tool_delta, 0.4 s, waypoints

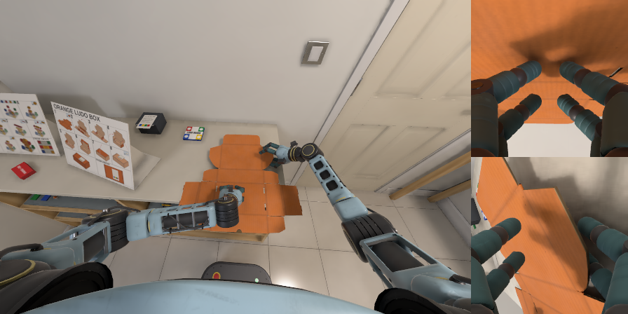R 152 601 484, -64 61 46, 52 79 -33, 50, tips 19 -33 131, 19 33 131, -19 35 131, -19 -33 131. L -13 618 300, 5 75 65, -100 0 8, 15, tips 18 16 131, 19 -15 131, -19 -16 131, -19 16 131. Base. Head 4 52. Camera 1447, 0 79 62, 100 0 0

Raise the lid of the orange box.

R479487492529511479500i500500500m500497500r500500500 L505501505500501501501t500499500i500499501m500502500r500498500 B500500500
